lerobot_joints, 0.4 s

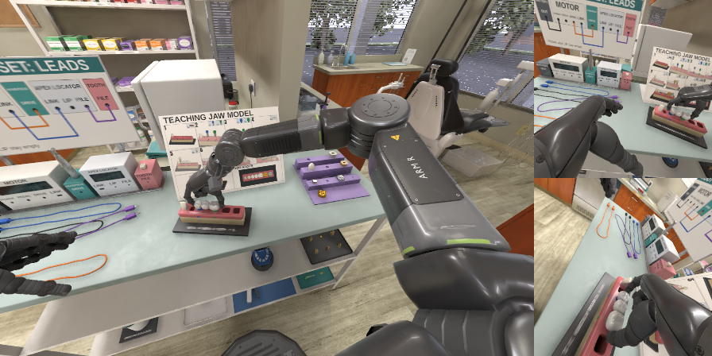R joints 106 24 -111 93 103 -39 -1, 490 14 84, -1 -2 -100, 41 91 -2, 51, tips 15 1 124, 15 89 123, 7 45 63, -10 43 56, -22 42 51. L joints 87 104 -83 141 80 -35 74, 356 267 172, 18 -68 -71, -97 -26 0, 96, tips 15 12 123, 21 -106 124, 4 -106 125, -13 -107 122, -28 -104 102. Torso joints 293. Base. Head -21 39. Camera 91 -28 511, 70 -27 -66, -35 -94 2
{"right_j1.pos": 106.2, "right_j2.pos": 24.4, "right_j3.pos": -110.9, "right_j4.pos": 93.3, "right_j5.pos": 102.8, "right_j6.pos": -38.9, "right_j7.pos": -1.1, "right_grip.pos": 53, "right_thumb_x.pos": 15.1, "right_thumb_y.pos": 1.3, "right_thumb_z.pos": 124.1, "right_index_x.pos": 15.3, "right_index_y.pos": 88.6, "right_index_z.pos": 122.8, "right_middle_x.pos": 6.5, "right_middle_y.pos": 45.1, "right_middle_z.pos": 62.7, "right_ring_x.pos": -9.9, "right_ring_y.pos": 43.5, "right_ring_z.pos": 55.6, "right_little_x.pos": -21.8, "right_little_y.pos": 41.8, "right_little_z.pos": 50.5, "left_j1.pos": 86.9, "left_j2.pos": 104.1, "left_j3.pos": -83.3, "left_j4.pos": 140.6, "left_j5.pos": 79.8, "left_j6.pos": -35.1, "left_j7.pos": 73.6, "left_grip.pos": 100, "left_thumb_x.pos": 15.0, "left_thumb_y.pos": 12.0, "left_thumb_z.pos": 123.1, "left_index_x.pos": 21.1, "left_index_y.pos": -105.7, "left_index_z.pos": 124.2, "left_middle_x.pos": 4.0, "left_middle_y.pos": -106.2, "left_middle_z.pos": 125.3, "left_ring_x.pos": -12.6, "left_ring_y.pos": -106.9, "left_ring_z.pos": 121.6, "left_little_x.pos": -28.2, "left_little_y.pos": -104.4, "left_little_z.pos": 102.2, "t1.pos": 292.8, "forward.pos": 0.0, "left.pos": 0.0, "turn_left.pos": 0.0, "pan.pos": -20.6, "tilt.pos": 39.4}

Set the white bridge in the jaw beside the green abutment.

{"right_j1.pos": 106.2, "right_j2.pos": 24.4, "right_j3.pos": -110.9, "right_j4.pos": 93.3, "right_j5.pos": 102.8, "right_j6.pos": -38.9, "right_j7.pos": -1.1, "right_grip.pos": 58, "right_thumb_x.pos": 15.2, "right_thumb_y.pos": -2.1, "right_thumb_z.pos": 124.0, "right_index_x.pos": 15.1, "right_index_y.pos": 92.8, "right_index_z.pos": 125.4, "right_middle_x.pos": 6.6, "right_middle_y.pos": 45.1, "right_middle_z.pos": 62.6, "right_ring_x.pos": -10.0, "right_ring_y.pos": 43.7, "right_ring_z.pos": 55.5, "right_little_x.pos": -21.2, "right_little_y.pos": 41.3, "right_little_z.pos": 50.9, "left_j1.pos": 86.9, "left_j2.pos": 104.1, "left_j3.pos": -83.3, "left_j4.pos": 140.6, "left_j5.pos": 79.8, "left_j6.pos": -35.1, "left_j7.pos": 73.6, "left_grip.pos": 100, "left_thumb_x.pos": 15.0, "left_thumb_y.pos": 12.0, "left_thumb_z.pos": 123.1, "left_index_x.pos": 21.1, "left_index_y.pos": -105.7, "left_index_z.pos": 124.2, "left_middle_x.pos": 4.0, "left_middle_y.pos": -106.2, "left_middle_z.pos": 125.3, "left_ring_x.pos": -12.6, "left_ring_y.pos": -106.9, "left_ring_z.pos": 121.6, "left_little_x.pos": -28.2, "left_little_y.pos": -104.4, "left_little_z.pos": 102.2, "t1.pos": 292.8, "forward.pos": -0.1, "left.pos": 0.0, "turn_left.pos": 0.0, "pan.pos": -20.6, "tilt.pos": 39.4}
